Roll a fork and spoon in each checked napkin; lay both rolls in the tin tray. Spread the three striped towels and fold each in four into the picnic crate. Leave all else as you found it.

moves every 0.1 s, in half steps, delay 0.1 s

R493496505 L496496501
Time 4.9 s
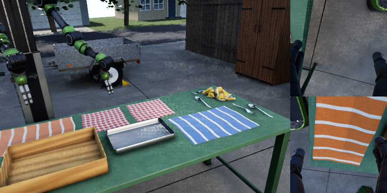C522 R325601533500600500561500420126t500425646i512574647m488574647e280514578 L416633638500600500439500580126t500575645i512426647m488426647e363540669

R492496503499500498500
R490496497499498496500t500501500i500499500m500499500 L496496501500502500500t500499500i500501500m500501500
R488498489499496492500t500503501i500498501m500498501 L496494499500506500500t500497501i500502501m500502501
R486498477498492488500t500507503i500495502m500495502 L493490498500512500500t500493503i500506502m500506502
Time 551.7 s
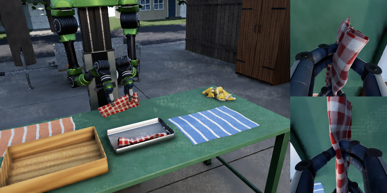C522 R440627559509599506465498593000t500492644i512509646m488509646e370607624 L466626570499600503538503408000t500506643i512493645m488491646e468607663

B508504501
B507504500
B505503500
B504502500
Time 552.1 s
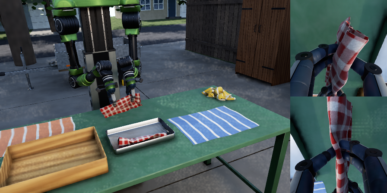C522 R443627557509599506464498593000t500492644i512509646m488509646e373607622 L469626568499600502538503408000t500506643i512493645m488491646e471607661

hold
B501501500
B501501500
R499498503 B502501500
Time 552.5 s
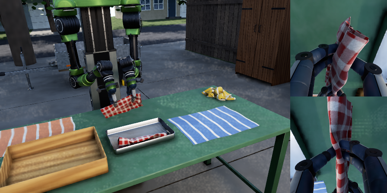C522 R444627556509599506464498593000t500492644i512509646m488509646e374607621 L470626567499600503539503408000t500506643i512493645m488491646e472607660

B504502500
B505503500
B506504500
B507504500
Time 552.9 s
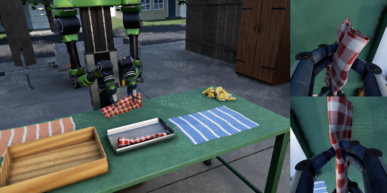C522 R445627555509599506464498593000t500492644i512509646m488509646e375607620 L472626566499600502538503408000t500506643i512493645m488491646e473607659

B509505500
B509505500
B509505501
B509505501
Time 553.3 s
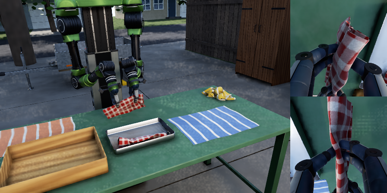C522 R448627553509599506464498593000t500492644i512509646m488509646e378607618 L475626564499600502538503408000t500506643i512493645m488491646e476607656

B509505500
B508505500
B507505500
B507504500
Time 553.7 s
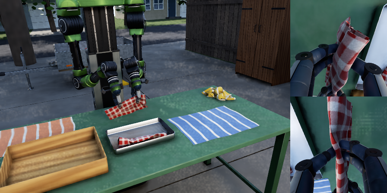C522 R452627550509599506464498593000t500492644i512509646m488509646e381607615 L478626561499600503539503408000t500506643i512493645m488491646e479607654

B505503500
B504502500
hold
hold
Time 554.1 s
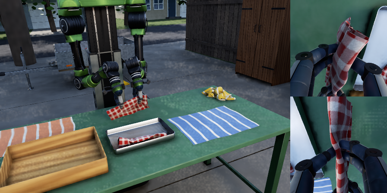C522 R454627549509599506464498593000t500492644i512509646m488509646e383607614 L480626560499600503539503408000t500506643i512493645m488491646e481607653

hold
hold
hold
hold
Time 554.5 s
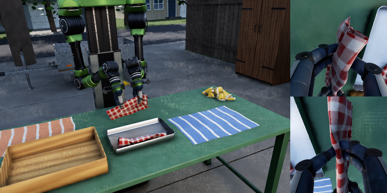C522 R454627549509599506464498593000t500492644i512509646m488509646e384607614 L480626560499600502539503408000t500506643i512493645m488491646e482607652

hold
R504498488 L504498488
R510498473 L510498473
R517500452 L516500450
R522502435500502500500 L523500433
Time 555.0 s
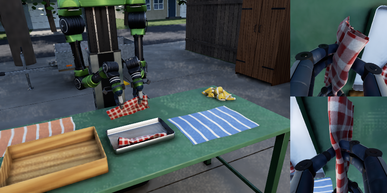C522 R454627547509599506464498593000t500492644i512509646m488509646e385607613 L481626558499600503539503408000t500506643i512493645m488491646e481607651

R527502425 L526502423
R527500420t500502500i500498500 L527500420500502500500
R528502422 L530502422
R528502424t500503499i500498499m500498499 L530502422
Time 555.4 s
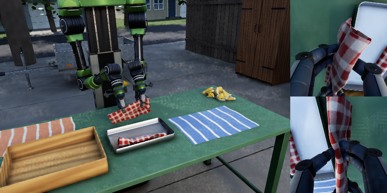C522 R458628535509599506465497594000t500492644i512509646m488509646e392606605 L485626546499600503538503408000t500506643i512493645m488491646e481605640

R529504426t500505498i500496499m500497499 L530504424
R529506426t500506498m500496499 L530506424
R529510426t500506497i500495498m500496498 L530510424
R529514426t500507497i500494498m500495498 L533516425
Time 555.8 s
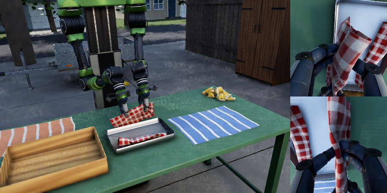C522 R463628522509599506465497594000t500493644i512509646m488508645e399603596 L490627533499600503538503407000t500506643i512492645m488491646e483602628

R530520428500500500500 L531520425
R529522431 L530524428
R526520440500500500500 L525522438
R518516454 L519518453
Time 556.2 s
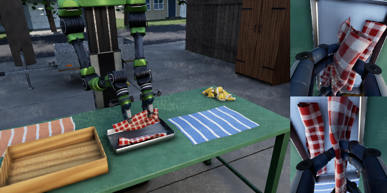C522 R468632510508599507465497594000t500494644i512508646m488507645e405599587 L495631520499600503538504407000t500506643i512492645m488491646e484598618

R510510473500500500500 L512510473
R505504490
Rt500504499i500497499m500497500 L502498499500500500500
Rt500501500i500499499m500499500
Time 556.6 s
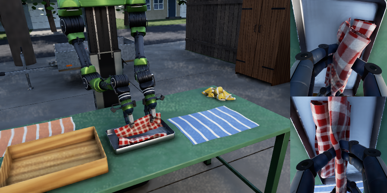C522 R471634503508599507465496594000t500494644i512508646m488507645e407596583 L498633514499600503538503407000t500506643i512492645m488491646e485595613

hold
Rt500502499i500498499
hold
hold
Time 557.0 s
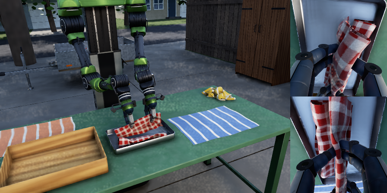C522 R471634504508599507465496594000t500493644i512508646m488508646e407596583 L498633514499600503538504407000t500506643i512492645m488491646e485595613

L501498502
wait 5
R499496498 L501496497
R502494495 L502494493
R506490487 L507492485
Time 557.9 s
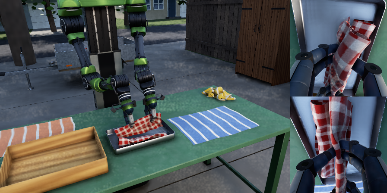C522 R471634503508599507465496594000t500493644i512508646m488508646e407596583 L498633514499600503538504407000t500506643i512492645m488491646e486595613

R508488480 L511490477
R512488473 L515490469
R512490468 L515490463
R513492466 L515494463
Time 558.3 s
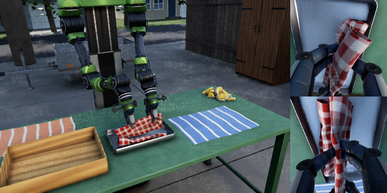C522 R473633500508599507465496594000t500493644i512508646m488508646e409595580 L500632509499600504538504407000t500506643i512492645m488491646e486593609

R515496463 L516496461
R516502461 L517500458
R516506461 L517506458
R515514463 L515514465
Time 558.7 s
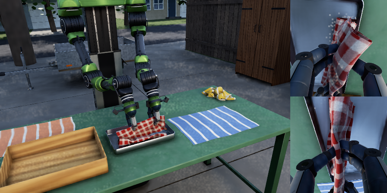C522 R475633493508599507465496594000t500493644i512508646m488508646e412591575 L503632502499600504538504407000t500506643i512492645m488491646e488588603

R510522473t500503499i500497499m500498499 L512522474
R506532487500500500500 L506532487
R500538500502500499500 L500540500501500502500
R495536510503500501500i500498500m500499500 L495536510
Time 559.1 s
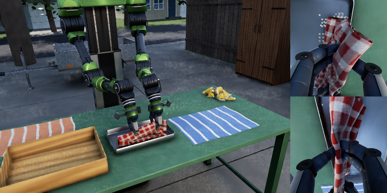C522 R477637489508599508465496594000t500493644i512508646m488507646e415588571 L505636498499600504538504407000t500506643i512493645m488491646e489584598

R491528518503500501500 L493528517503500501500
R488518527503500501500 L488518527503500501500
R485510537503500501500 L485510537503500501500
R482506545504500501500m500498499 L482506545503500503500
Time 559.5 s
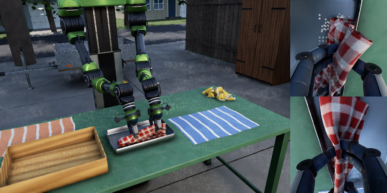C522 R476642492507599509465494593000t500493644i512508646m488508646e414589572 L503641501498600505538506407000t500506643i512493645m488491646e489586600

R481504549 L479504550505500502500
R479506550505498502500 L479504550
R481506547505498502500 L481504547505500502500
R482506545505498502500 L482506545505500502500
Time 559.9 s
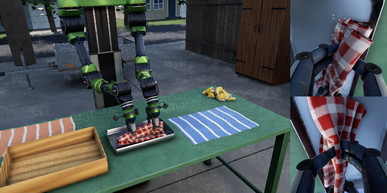C522 R473643499507599511465492593000t500493644i512508646m488508646e410593577 L500642508497600507537508408000t500506643i512493645m488491646e487590606

R482506545507500502500 L483506542507500502500
R482508545507500502500 L482508545507500502500
R482508545508500504500 L483506542507500502500
R483510542508498504500 L483510542508500504500
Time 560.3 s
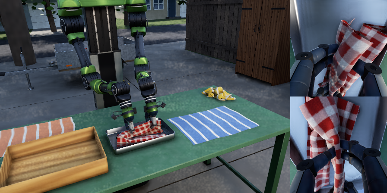C522 R470644506506599515465488593000t500493644i512508646m488508646e408596582 L497644515496599511537512408000t500506643i512492645m488491646e486594611

R482512540 L484510539
R485514537505500502500 L484514539507498502500
R486512532505500502500 L487512534505498502500
R490510527 L490510525
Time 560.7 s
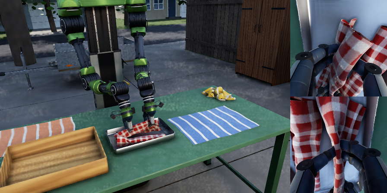C522 R467646513504598518464484592000t500493644i512508646m488508646e405598586 L495646522494599514537515409000t500506643i512493645m488491646e485596616

R493506517 L493506517503500501500
L495502510
R498500505
hold
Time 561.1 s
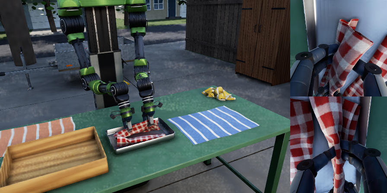C522 R466648515503598520464483592000t500493644i512508646m488508646e404599588 L494647525494599516537517409000t500506643i512493645m488491646e485597618

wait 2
R500492500497500499500 L501492502497500499500
R500482500495500498500 L500482500495500498500
R501468496490502495500 L500468500488500496500
R502458493483502493500 L501456497483500493500
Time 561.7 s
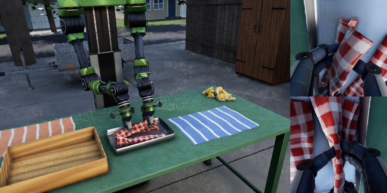C522 R466647515504598519464484592000t500493644i512508646m488508646e404599588 L494646525494599515537516409000t500506643i512493645m488491646e485598618

R505452490478502491500 L502454495478500491500
R506454487475502490500 L504454492475500490500
R506460487473504488500 L505460490473500488500
R507464485470504487500 L505462485471500489500
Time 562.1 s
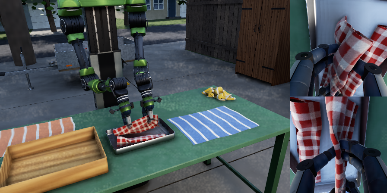C522 R467640513508599508465495594000t500493644i512508646m488508646e402601591 L494639523499600504538504408000t500506643i512493645m488492646e484599622

R507468483468504488500 L507468483470500487500
R509472482468502488500 L508472480470500487500
R508478480470502487500 L510478480470500487500
R510484480470504487500 L509484478468500488500
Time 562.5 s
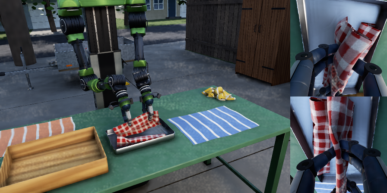C522 R468635510515598490467514593000t500493644i512508646m488508646e399603595 L496634520505599487537486408000t500506643i512493645m488492646e483601627

R510486475470504487500 L508488476468500488500
R510490475468504488500 L510490473468500488500
R511490471468502488500 L511490471468500488500
R513494470468504488500 L513492470470500487500
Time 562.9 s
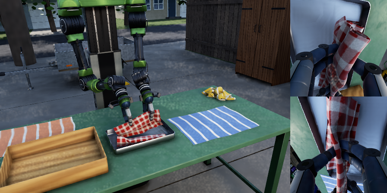C522 R470632505521594474471532590000t500493644i512508646m488508646e397604599 L497632515512595470536468412000t500506643i512493645m488492646e483603632

R513494466470504487500 L514494468469500485500
R516496467470504487500 L515494465470500487500
R511496471475502490500 L513498470475500490500
R510498480480502492500 L510498480480500492500
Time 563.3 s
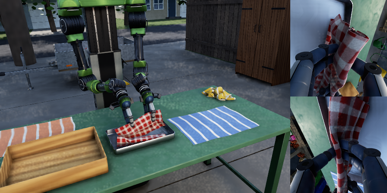C522 R473631499527586458475549584000t500493644i512508646m488508646e395604600 L500631509519587454533451419000t500506643i512493645m488492646e482604634

L505498490
L501498497
R500498500497500499500
hold
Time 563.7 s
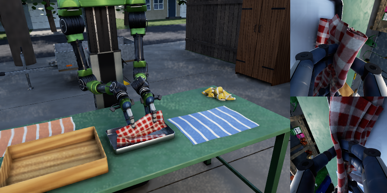C522 R474631496529582450478556580000t500493644i512508646m488508646e395604601 L501630506522582447531443424000t500506643i512493645m488492646e482604635

hold
hold
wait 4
R499486498507500502500 L502486499505500502500
R501476496515498505500 L503476497513500506500
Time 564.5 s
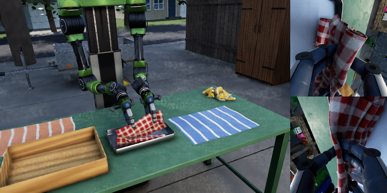C522 R474631496529581450478557579000t500493644i512508646m488508646e395604601 L501630506522582447531443424000t500506643i512493645m488492646e482604635

R502462493522498509500 L504464492520500510500
R502458495525496510500 L502460493526500512500
R504456494527496512500 L502456493527500512500
R502456495527496512500 L502456493529500511500
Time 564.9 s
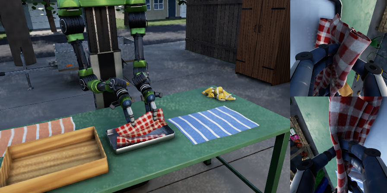C522 R474627495527587459475548584000t500493644i512508646m488508646e398603596 L502626505518588455534452419000t500506643i512493645m488492646e483602629

R504456492527496512500 L502456493529500511500
R502458495527496512500 L502458493529500511500
R502462495527496512500 L502460495527500512500
R502466495525498510500 L502464495523500511500
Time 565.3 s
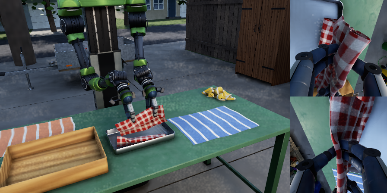C522 R475620494522594473471532590000t500493644i512508646m488508646e404599588 L502620504512595470536468412000t500506643i512493645m488492646e484598619

R501474497 L501476497515500507500
L500486500
hold
R499496503
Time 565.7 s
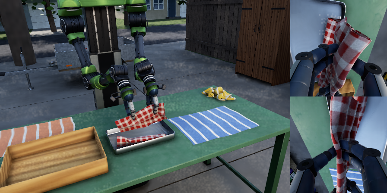C522 R475616493517597484469521593000t500493644i512508646m488508646e409596582 L502616503508598480537479410000t500506643i512493645m488492646e485594612

L499496503500500500500
hold
hold
hold
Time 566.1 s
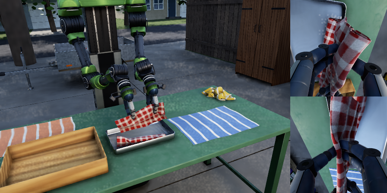C522 R475616493517597484469521593000t500493644i512508646m488508646e409596582 L502615504508598481537479410000t500506643i512493645m488492646e485594611

R501498502
hold
hold
hold
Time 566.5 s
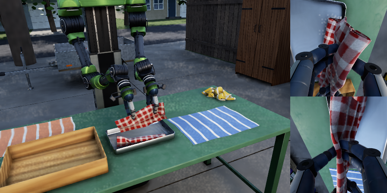C522 R475616493517597484469521593000t500493644i512508646m488508646e409596582 L502615504508598481537479410000t500506643i512493645m488492646e485594611

hold
hold
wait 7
R501496497 L501498497
R502494495497500499500 L502500495497500499500
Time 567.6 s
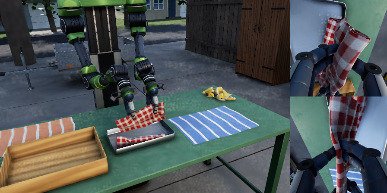C522 R475616493517597484469521593000t500493644i512508646m488508646e409596582 L502615504508598481537479410000t500506643i512493645m488492645e485594611

R507492489494500496500 L506500487493500498500
R511490483492500494500 L508502480490500495500
R516490473489500493500 L511504471487500494500
R520490466487502492500 L515508463487500494500
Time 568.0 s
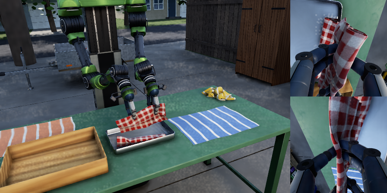C522 R477615491519596481469524592000t500493644i512508646m488508646e409595581 L503616501509597477537475410000t500506643i512493645m488492645e486594611

R520496461487502492500 L518512460487500494500
R520500459489502493500 L519518457488500496500
R516504461492500494500 L516524461490500497500
R513510466492500496500i500498499 L513530466493500498500
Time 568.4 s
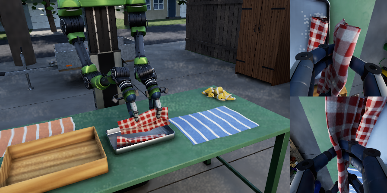C522 R480615484523594475471531590000t500494644i512508646m488508646e410594579 L506618494512595471536469412000t500506643i512493645m488492645e486593609

R510518480 L508536480495500498500
R504526492 L504542492
R499534504 L499546503
R497542510 L497550510
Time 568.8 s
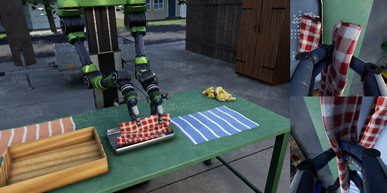C522 R482618480524593473471534590000t500494644i512507646m488509646e411593578 L508624490513594469536466413000t500506643i512493645m488492645e487592608

R496548512 L494552513
R494552513 L495550515
R491548518502500499500 L493546517
R491542522503500501500 L492544520503500501500
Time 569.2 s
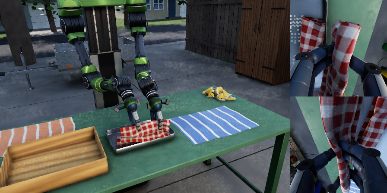C522 R481626482524593472471534590000t500494644i512507646m488509646e410594580 L507633491513594468536466413000t500506643i512493645m488492645e486593610

R487538530507500502500 L488540527507500502500
R485534537510500505500 L486534532510500505500
R483526542512498504500 L484528539512500504500
R482520545513498506500 L485522541513500506500
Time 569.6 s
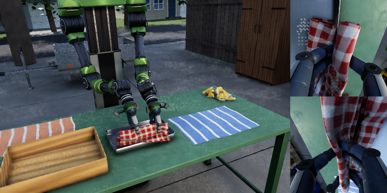C522 R479633486522595476471530591000t500494644i512507646m488509646e408596583 L505640496511595472536470412000t500506643i512493645m488492645e486595613

R480514545515498505500 L483514542515500505500
R482508545515498505500 L483508542515500505500
R481504547515498505500 L482506545515500505500
R481502547515498507500 L482504545515500507500
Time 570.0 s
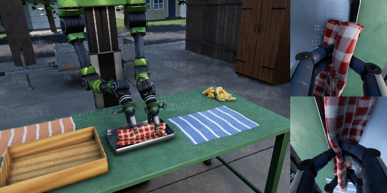C522 R476636494520597484469522593000t500494644i512507646m488509646e406598585 L503642503509598480537478410000t500506643i512493645m488492645e485596616

R479502550517498507500 L482502545517500507500
R481502549517498507500 L482500545517500507500
R479504550517498507500 L480504545518500509500
R481504547520498508500 L482504545520500508500
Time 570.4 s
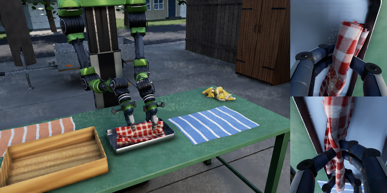C522 R473636502516598493467512594000t500494644i512507646m488509646e404599588 L500643510505599489538488408000t500506643i512493645m488492645e485598618

R481506547520496508500 L482506545520500508500
R480508545520496510500 L483508542522500507500
R481510547522496509500 L483510542522500509500
R482510545522498509500 L483512542522500509500
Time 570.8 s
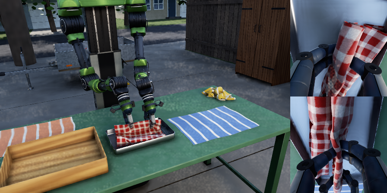C522 R469638510511599504465500594000t500494644i512507646m488508646e403600589 L497645517500600500538500408000t500506643i512493645m488492645e485598620

R482512545522498509500 L483514542522500509500
R481516543522498507500 L483516542520500510500
R484516538520498508500 L485516537518500509500
R488516532515498507500 L487514530515500507500
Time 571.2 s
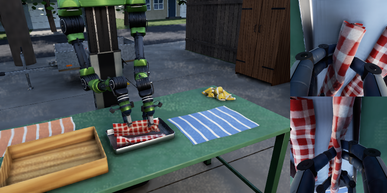C522 R466640517507598517464487593000t500494644i512508646m488508646e403600590 L494647524495599512538513408000t500506643i512493645m488492645e485598620

R491510522510498505500 L491510522512500504500
R493508517508498504500 L495506515
L496502508505500502500
L498500505503500501500
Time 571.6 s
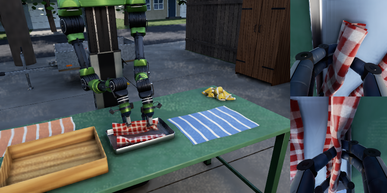C522 R465643521503597523464480591000t500494644i512508646m488508646e402600590 L492649528493598519537520409000t500506643i512493645m488492645e485598620

hold
hold
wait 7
R500498500
R502502495503500501500 L500498500
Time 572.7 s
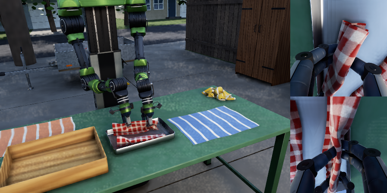C522 R465643521503597524464479591000t500494644i512508646m488508646e403600590 L492649528492598520537521409000t500506643i512493645m488492645e485598619

R504504486504500501500 L501500497503500501500
R506510481505500502500 L502500495
R507512476505498502500 L502502495505500502500
R507514476505498502500 L502502495
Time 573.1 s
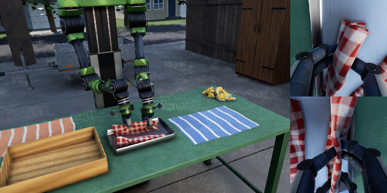C522 R466644519502597526464477590000t500494644i512508646m488508646e404599588 L492649527492597521537522410000t500506643i512493645m488492645e485598618

R507516476505498502500 L502502495505500502500
R507516476505500502500 L502500495
R507518478505500502500 L502500495505500502500
R506518481503500503500 L502502495
